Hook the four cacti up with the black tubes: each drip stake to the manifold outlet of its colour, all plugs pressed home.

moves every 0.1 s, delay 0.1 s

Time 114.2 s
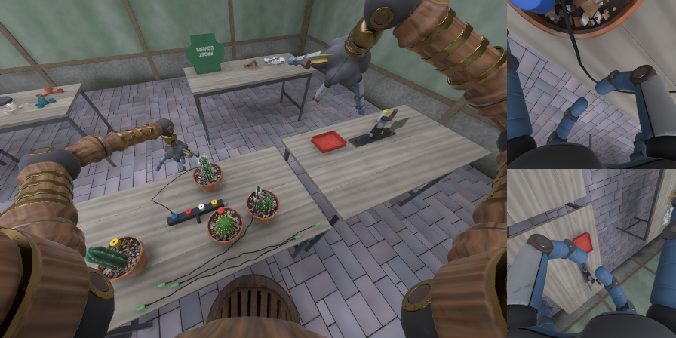C551 R558567393500582557560454565025t500478663i644500659m500522663r356500659e642553311 L392693414501600500529500404024t500522663i645500658m500478663r354500657e360586320

hold
hold
L501499499
hold
hold
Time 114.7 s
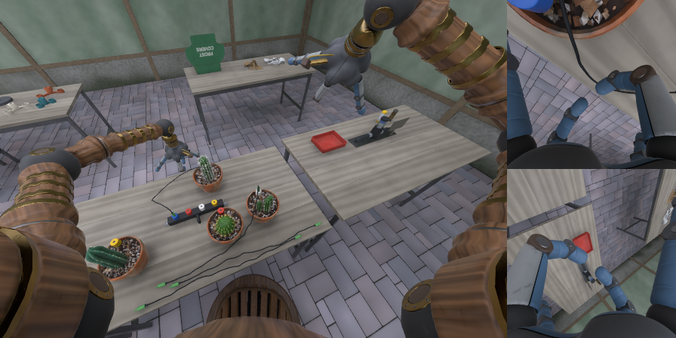C551 R558567394500582557560454565025t500478663i644500659m500522663r356500659e642553311 L392694414500600500529500404024t500522663i645500658m500478663r354500657e360586321

L501498499
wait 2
L501499499
hold
L501500499t500503500m500497500
L501503499
L500508499
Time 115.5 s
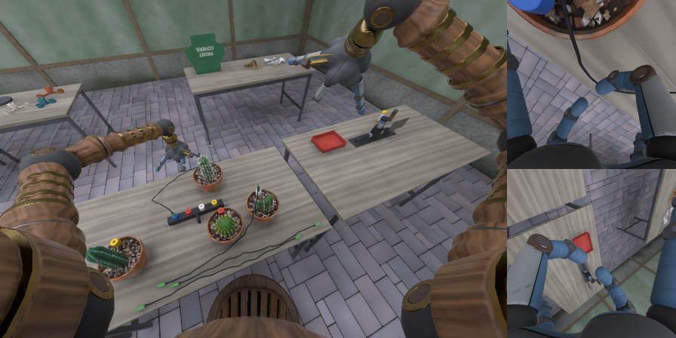C551 R558567394500582557560454565025t500478663i644500659m500522663r356500659e642553311 L392694414500600500529500404027t500524663i645500658m500477662r354500657e361587321

L500515499
L500521499
L501526499e513516507
L500527499e513515507
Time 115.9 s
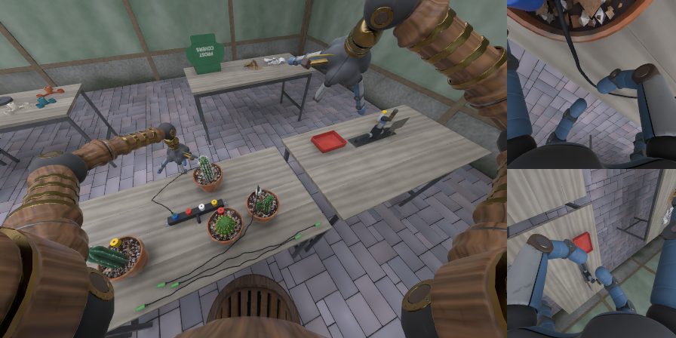C551 R558566394500582557560454565025t500478663i644500659m500522663r356500659e642553311 L392702415501600500529500404030t500525663i645500658m500475663r354500657e364592322

L500525499
L501519499
L501513499
L500506499
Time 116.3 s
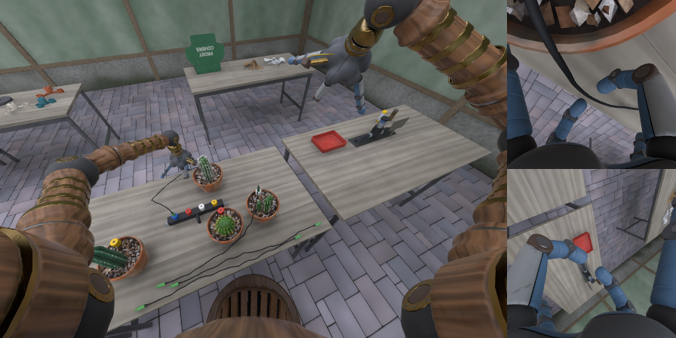C551 R558566394500582557560454565025t500478663i644500659m500522663r356500659e642553311 L392712414501600500529499404030t500525663i645500658m500475663r354500657e367597323

L500502499
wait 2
Lt500499500m500501500
Lt500495500m500505500
hold
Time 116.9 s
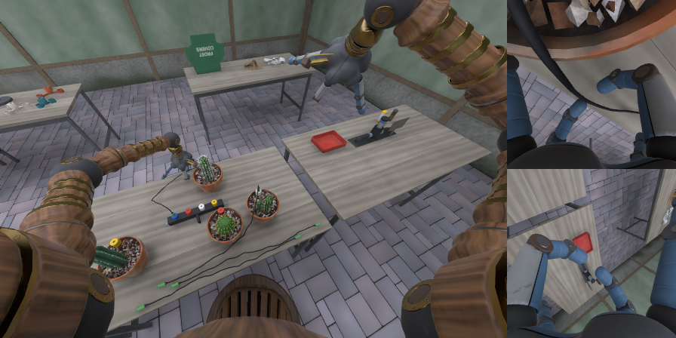C551 R558566394500582557560454565025t500478663i644500659m500522663r356500659e642553311 L392713415500600500529500404029t500525663i645500658m500476663r354500657e367598323

Lt500495500m500505500
Lt500495500m500505500
Lt500495500m500505500
Lt500495500m500505500
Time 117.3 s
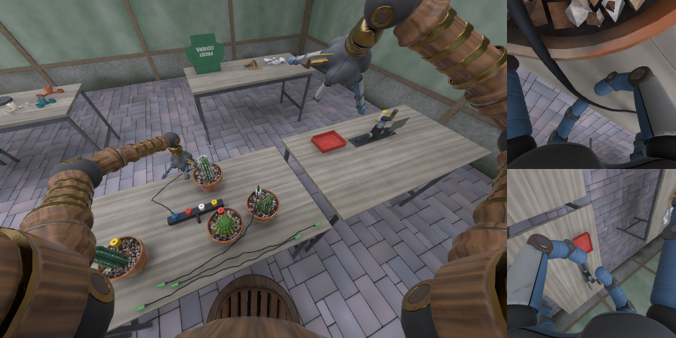C551 R558566394500582557560454565025t500478663i644500659m500522663r356500659e642553311 L392713415500600500529500404016t500518663i645500658m500482663r354500657e367598323

Lt500495500m500505500
Lt500495500m500505500
Lt500495500m500505500
Lt500495500m500505500
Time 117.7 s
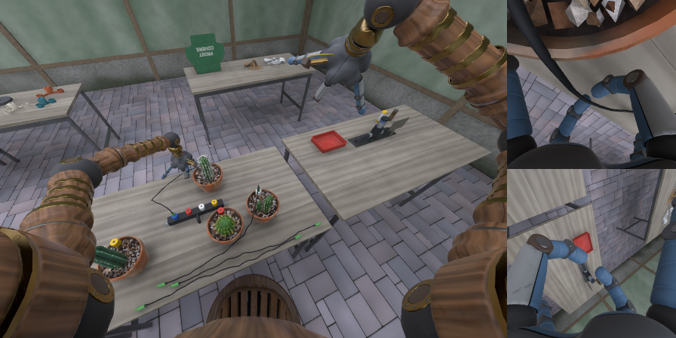C551 R558566394500582557560454565025t500478663i644500659m500522663r356500659e642553311 L392713415500600500529500404004t500511663i645500658m500487663r354500657e367598323

Lt500495500m500505500
Lt500499500m500502499
Lt500497498i499500501m500506496r503500503
Lt500498498i495500504m500505497r507500506
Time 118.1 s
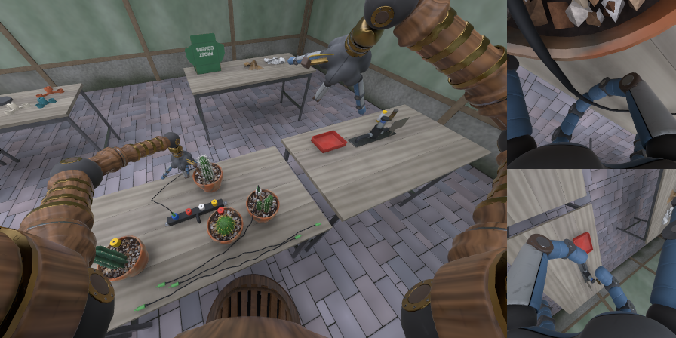C551 R558566394500582557560454565025t500478663i644500659m500522663r356500659e642553311 L392713415500600500529500404000t500508663i645500658m500491663r354500658e367598323

Li494500505r507500506
Li495500504r507500506
Li495500504r507500505
Li495500504r505500504
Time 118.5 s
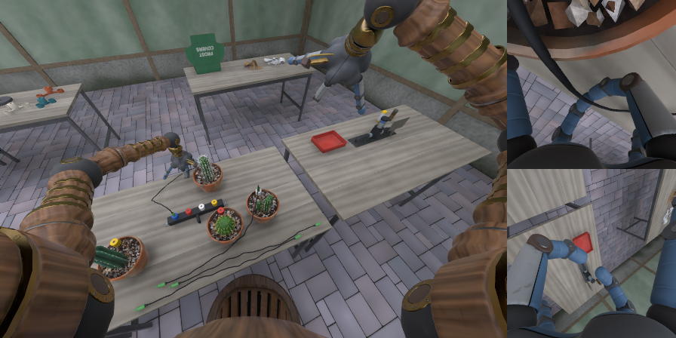C551 R558566394500582557560454565025t500478663i644500659m500522663r356500659e642553311 L392713415500600500529500404000t500508663i639500664m500492663r363500665e367598323

Lr502500501
Lm500503497r502500501
hold
Lr503500502
Lt500499499
L500494499m500503498
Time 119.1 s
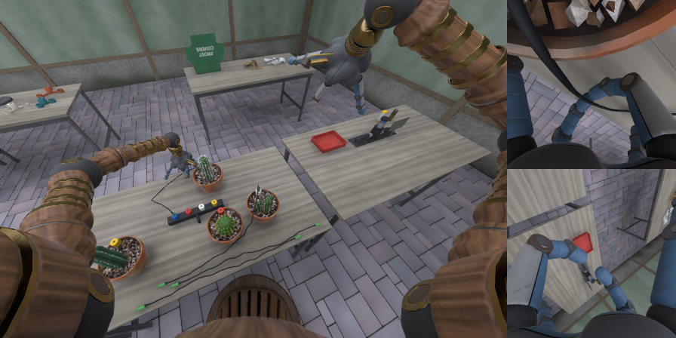C551 R558566394500582557560454565025t500478663i644500659m500522663r356500659e642553311 L392713415500600500529500404000t500508663i635500667m500492663r368500668e367598323

L500488498m500502498
L500478498
L500468498t500497497m500506495r499500499e494483501
L499459498501499500500t500494495i498500501m500510492r503500502e490475500
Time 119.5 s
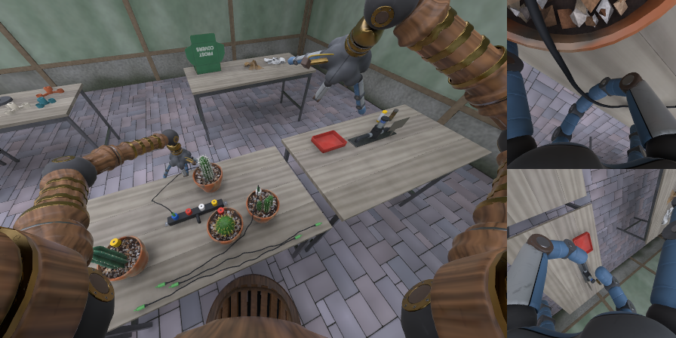C551 R558566394500582557560454565025t500478663i644500659m500522663r356500659e642553311 L392704414500600500529500404000t500507662i635500667m500492662r369500669e364593321

L498456497t500493494i495500503m500511491r507500504
L498455496501498500500t500493495i493500504r508500505
L498456496501497500500i492500505m500511492r508500505e490476496
L498456495501497501500i492500505r508500504e491475496
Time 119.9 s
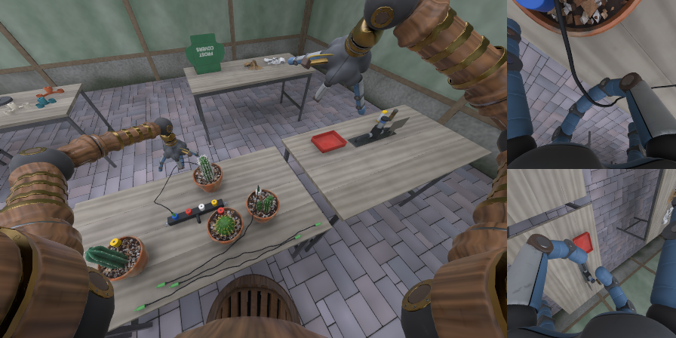C551 R558566394500582557560454565025t500478663i644500659m500522663r356500659e642553311 L391686413500600503532503405000t500507662i628500671m500493661r376500673e357581318

L498455494502497501500i492500505e490476494
L498456493503497501500i494500503e490476493
L498456493504497500500r503500501e489476490
L499456492504497500500i497500501e489475488
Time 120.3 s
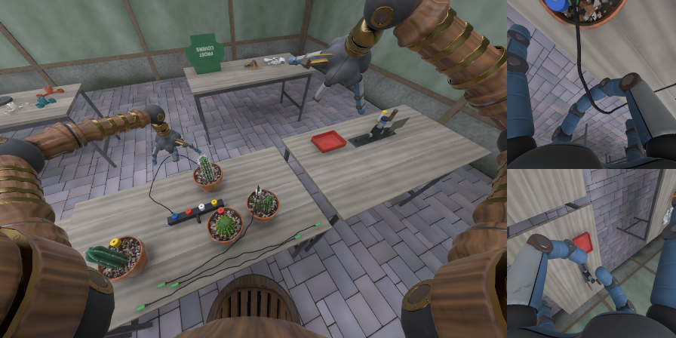C551 R558567394500582557560454565025t500478663i644500659m500522663r356500659e642553311 L390666411498600508536508407000t500507662i620500675m500493662r382500676e350569313

L498456491505496501500t500493495i497500501m500511492r502500501
L499456490506496502500i496500501
L500457489507496502500i497500501e490477485
L500457488508496501500e489474481
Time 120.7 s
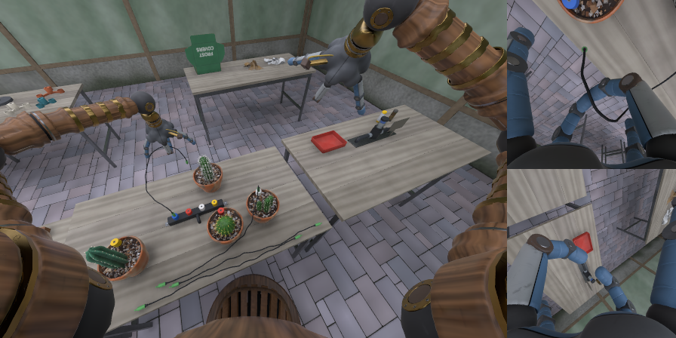C551 R558567394500582557560454565025t500478663i644500659m500522663r356500659e642553311 L389648408495598517542518411000t500507662i616500677m500493662r384500677e344558305

L500457488509495501500
L501459488510495502500
L502464487510496502500
L502473490508497501500e494486485
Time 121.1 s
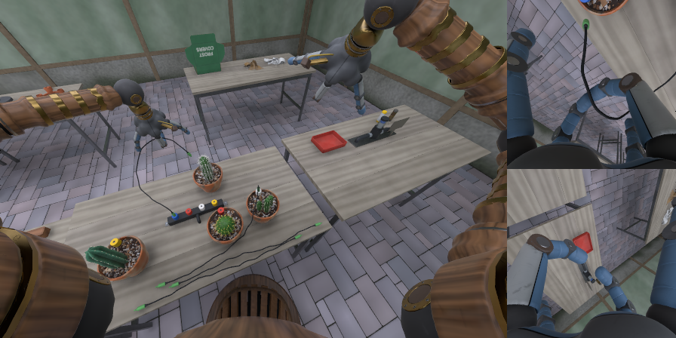C551 R558566394500582557560454565025t500478663i644500659m500522663r356500659e642553311 L389630403490595531547532418000t500507662i616500677m500493662r384500677e339548295

L501482493505498500500
L501491496503499500500
L501497499
hold
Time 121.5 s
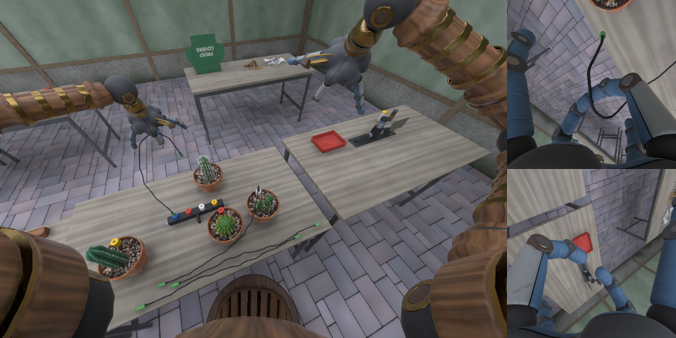C551 R558566394500582557560454565025t500478663i644500659m500522663r356500659e642553312 L389625402489593536549536421000t500507662i616500677m500493662r384500677e338545291

hold
hold
hold
hold
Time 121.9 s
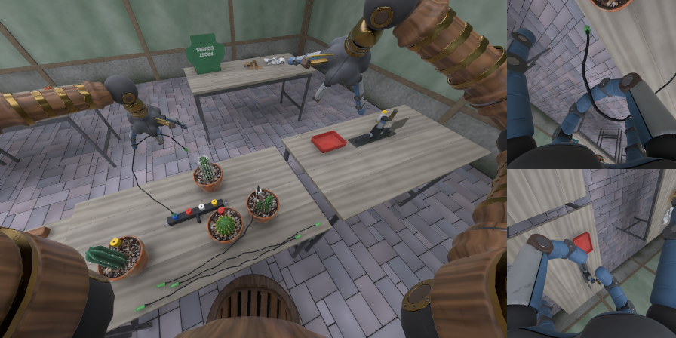C551 R558566394500582557560454565025t500478663i644500659m500522663r356500659e642553311 L389625402490593536549536420000t500507662i616500677m500493662r384500677e338545291

hold
hold
hold
hold
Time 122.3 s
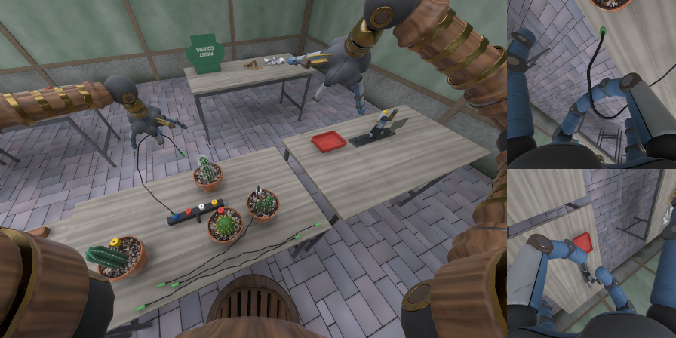C551 R558566394500582557560454565025t500478663i644500659m500522663r356500659e642553311 L389625402490593536549536420000t500507662i616500677m500493662r384500677e338545291

hold
hold
hold
hold
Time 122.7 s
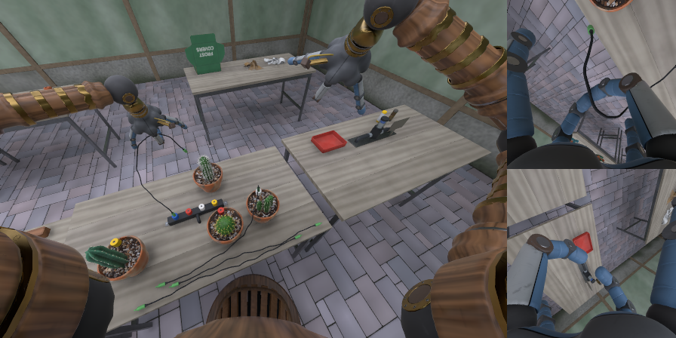C551 R558566394500582557560454565025t500478663i644500659m500522663r356500659e642553311 L389625402490593536549536420000t500507662i616500677m500493662r384500677e338545291

hold
hold
hold
hold
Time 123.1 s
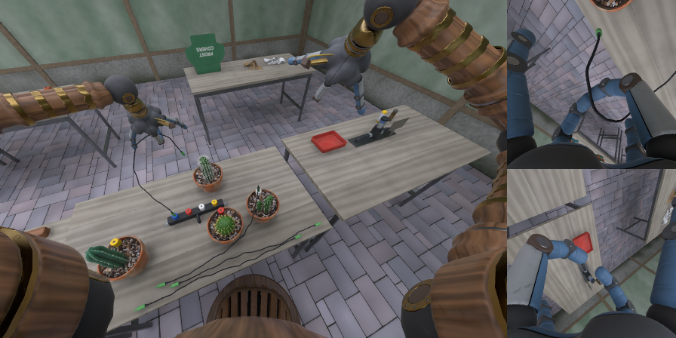C551 R558566394500582557560454565025t500478663i644500659m500522663r356500659e642553311 L389625402490593536549536420000t500507662i616500677m500493662r384500677e338545291

hold
hold
hold
hold
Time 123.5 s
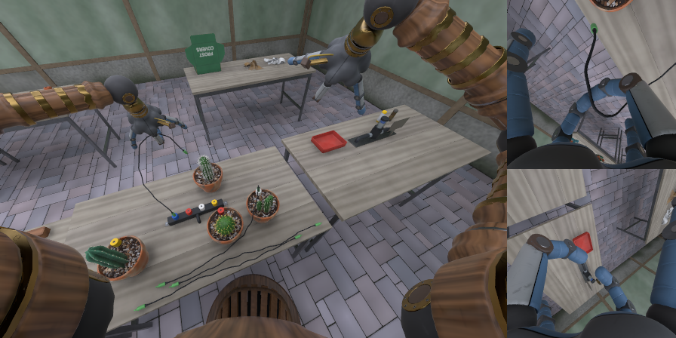C551 R558566394500582557560454565025t500478663i644500659m500522663r356500659e642553311 L389625402490593536549536420000t500507662i616500677m500493662r384500677e338545291

hold
hold
hold
hold
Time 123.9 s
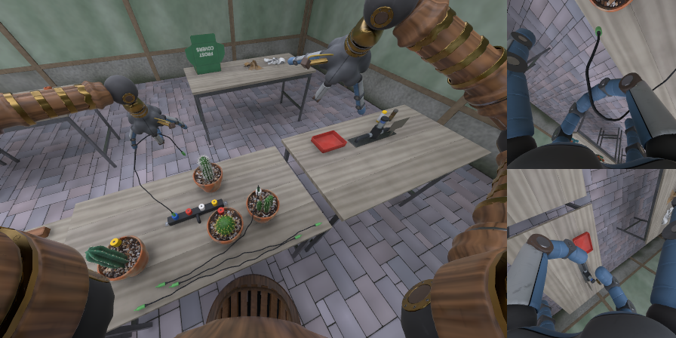C551 R558566394500582557560454565025t500478663i644500659m500522663r356500659e642553311 L389625402490593536549536420000t500507662i616500677m500493662r384500677e338545291

hold
hold
hold
hold
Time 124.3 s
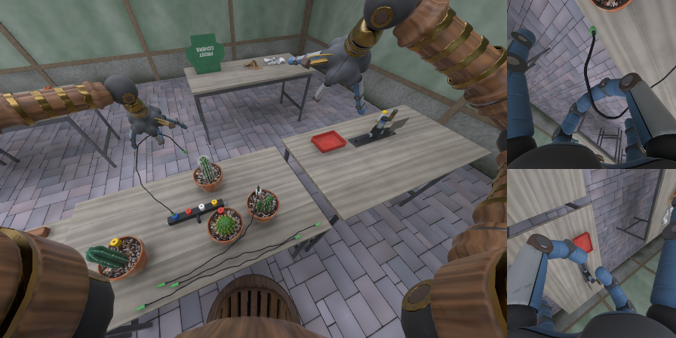C551 R558566394500582557560454565025t500478663i644500659m500522663r356500659e642553311 L389625402490593536549536420000t500507662i616500677m500493662r384500677e338545291

hold
hold
hold
hold
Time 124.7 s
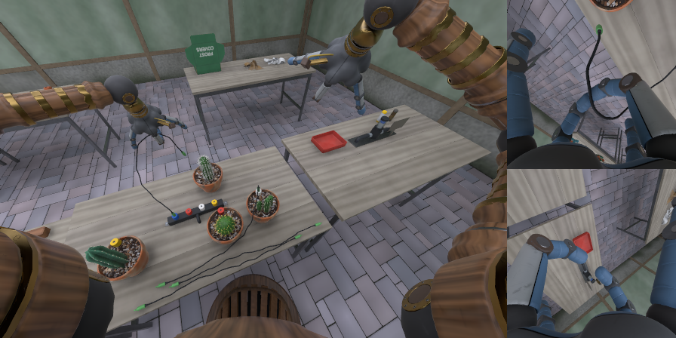C551 R558566394500582557560454565025t500478663i644500659m500522663r356500659e642553311 L389625402490593536549536420000t500507662i616500677m500493662r384500677e338545291

hold
hold
hold
hold
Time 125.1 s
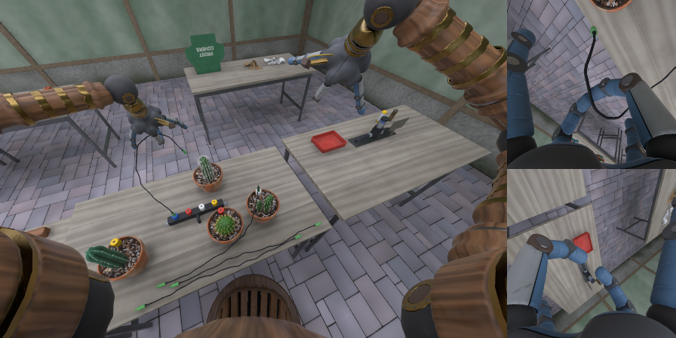C551 R558566394500582557560454565025t500478663i644500659m500522663r356500659e642553311 L389625402490593536549536420000t500507662i616500677m500493662r384500677e338545291

hold
hold
hold
hold
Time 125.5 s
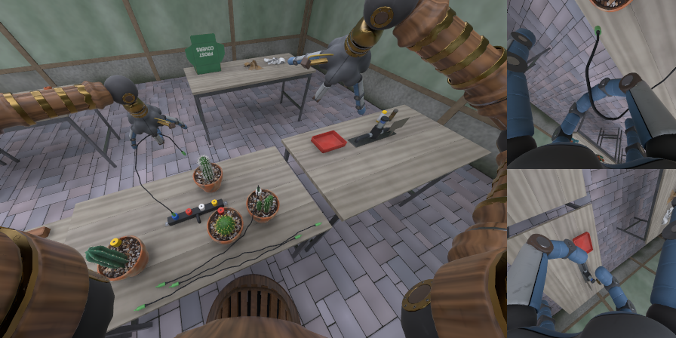C551 R558566394500582557560454565025t500478663i644500659m500522663r356500659e642553311 L389625402490593536549536420000t500507662i616500677m500493662r384500677e338545291

hold
hold
hold
hold
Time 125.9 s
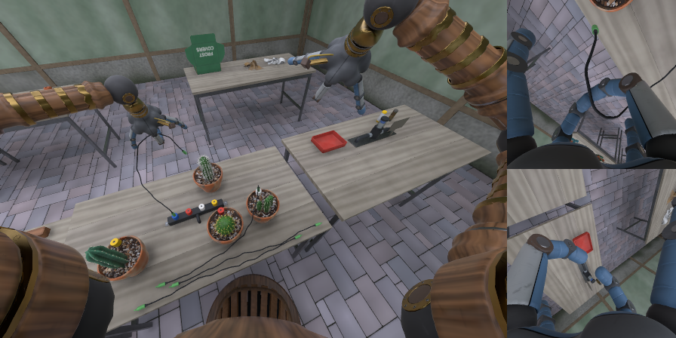C551 R558566394500582557560454565025t500478663i644500659m500522663r356500659e642553311 L389625402490593536549536420000t500507662i616500677m500493662r384500677e338545291

hold
hold
hold
L497501495499500500500
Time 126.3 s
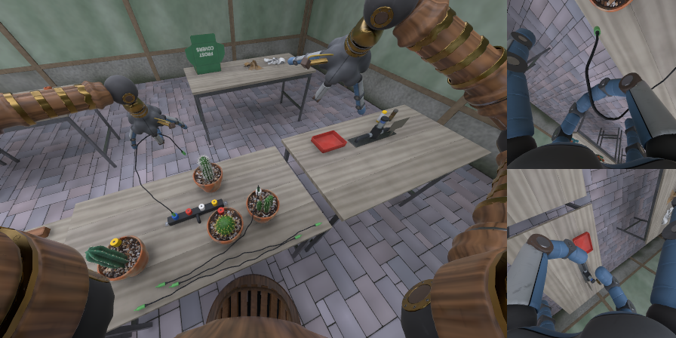C551 R558566394500582557560454565025t500478663i644500659m500522663r356500659e642553311 L389625402490593536549536420000t500507662i616500677m500493662r384500677e338545291

L492505491498500500500
L485512485496500499500
L479518481495500499500
L476524479494500499500e493511488
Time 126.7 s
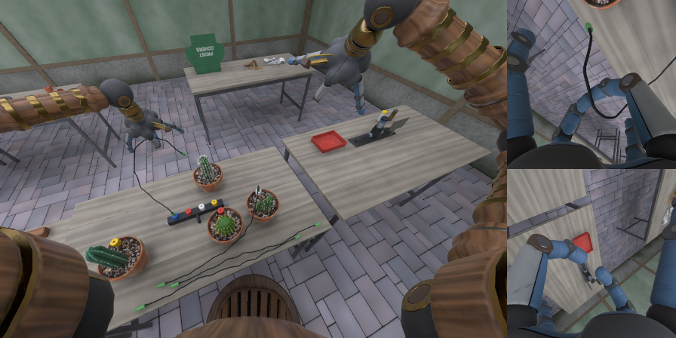C551 R558566394500582557560454565025t500478663i644500659m500522663r356500659e642553311 L383631396490595531549531418000t500507662i616500677m500493662r384500677e335548286

L476528478494500498500e493511487
L477531479494500498500
L478532480494500499500
L478533480494500499500
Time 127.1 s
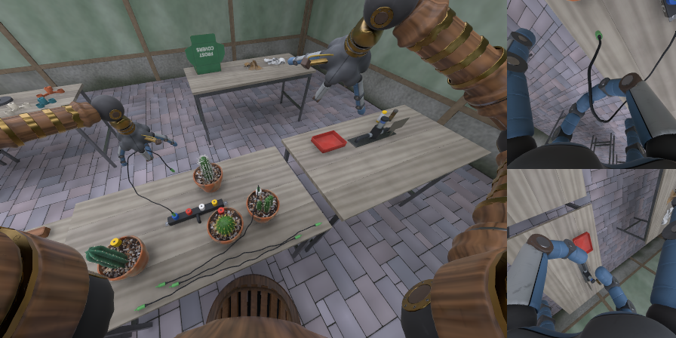C551 R558566394500582557560454565025t500478663i644500659m500522663r356500659e642553312 L373645388493597522549523416000t500507662i616500677m500493662r384500677e332554280

L478534481494500499500e496516492
L480535482495500498500e498517496
L479535483495500499500e498519496
L480535484496501499500e499521497
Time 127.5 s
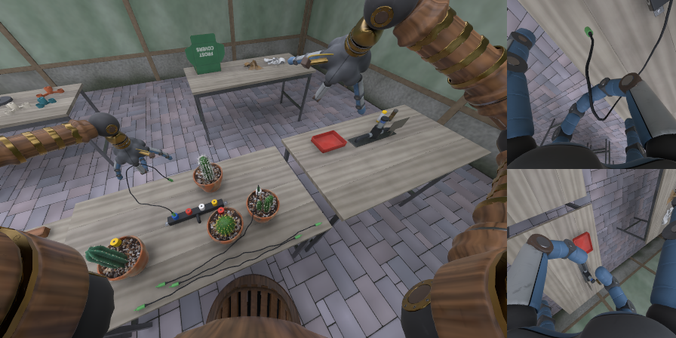C551 R558566394500582557560454565025t500478663i644500659m500522663r356500659e642553312 L363661380495599514549514414000t500507662i616500677m500493662r384500677e330562276

L480535485496501499500e499521496
L480536485496500499500e500521498
L480536485497500499500e500522496
L479535486497501499500e501521498
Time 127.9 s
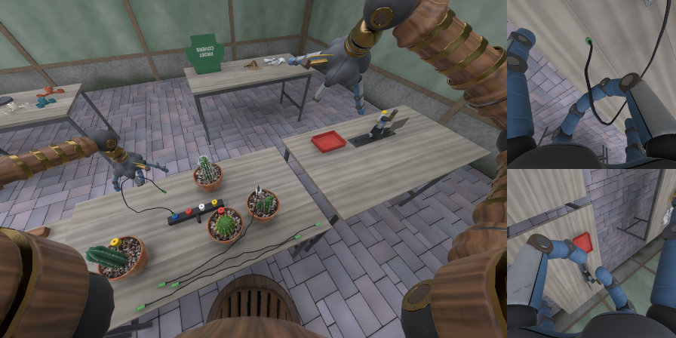C551 R558566394500582557560454565025t500478663i644500659m500522663r356500659e642553312 L354677373498600508549508413000t500507662i616500677m500493662r384500677e330571272

L479536486497501500500e502522500
L479536487497501500500e502520499
L479536486e503522501
L478535487498501500500e503521499
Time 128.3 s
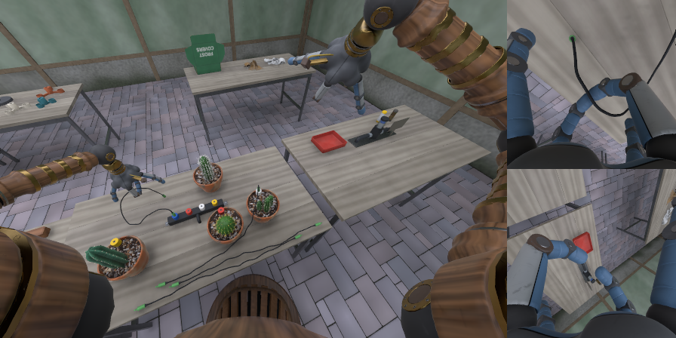C551 R558566394500582557560454565025t500478663i644500659m500522663r356500659e642553312 L344694368499600504547504412000t500507662i616500677m500493662r384500677e330580271

L478535487498501500500e504522501
L477535488498501500500e505523501
L476533488499501500500e505520501
L476531488500501500500
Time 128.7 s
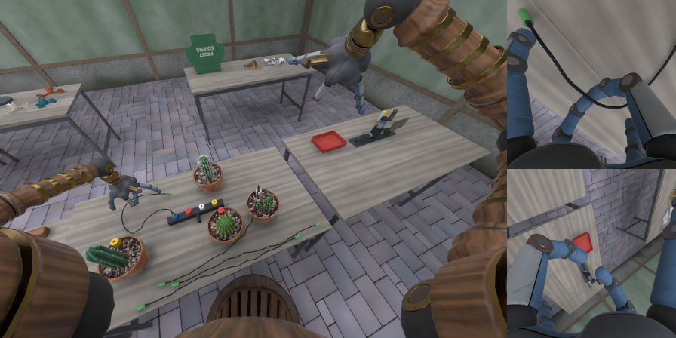C551 R558566394500582557560454565025t500478663i644500659m500522663r356500659e642553312 L334710363500600500546500411000t500507662i616500677m500493662r384500677e332589270

L478526489500502500500
L484518492
L490510494
L495504497
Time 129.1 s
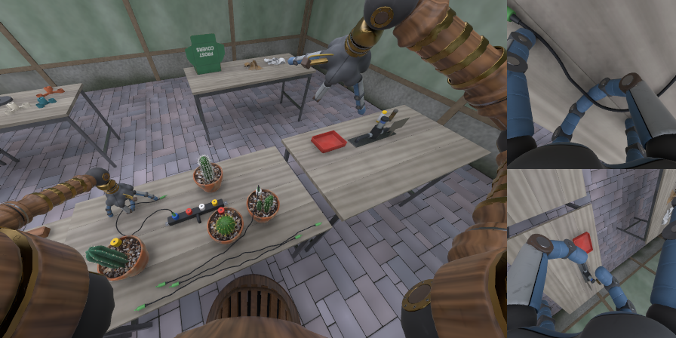C551 R558566394500582557560454565025t500478663i644500659m500522663r356500659e642553312 L326718360500600500544500410000t500507662i616500676m500493662r384500677e333595269

L499503498
hold
hold
hold
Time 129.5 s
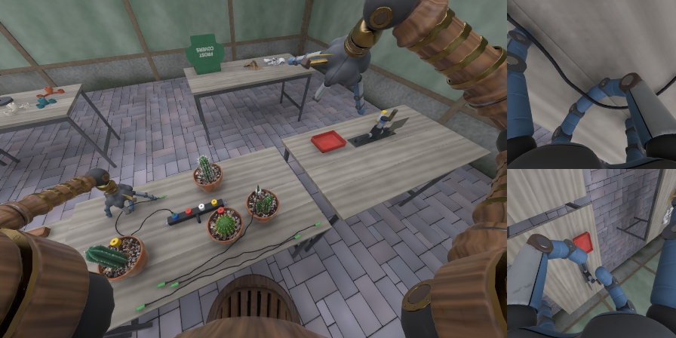C551 R558566394500582557560454565025t500478663i644500659m500522663r356500659e642553312 L325718360500600500544500410000t500507662i618500676m500493662r384500677e333595269

L500500498
L500497498t500501498i504500498m500502496r494500497
Lt500517502i513500494m500485502r487500493
L501498499t500525504i524500486m500473504r478500487
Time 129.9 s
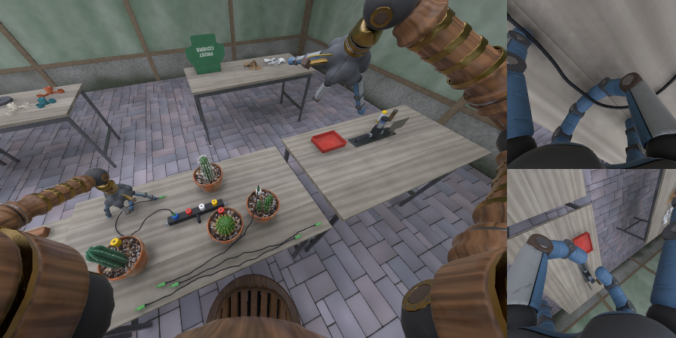C551 R558566394500582557560454565025t500478663i644500659m500522663r356500659e642553312 L325718359500600500544500410000t500511662i622500674m500491661r379500674e333595269

L502497499t500525504i520500486m500473505r478500485
Lt500514501i515500488r482500487
Li509500492
Lt500501499
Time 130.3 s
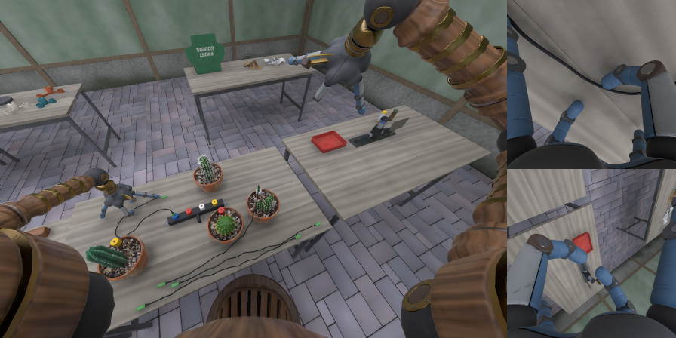C551 R558566394500582557560454565025t500478663i644500659m500522663r356500659e642553312 L325717359500600500544500410050t500535665i642500661m500465666r355500658e333594268

hold
hold
Lt500501501
hold
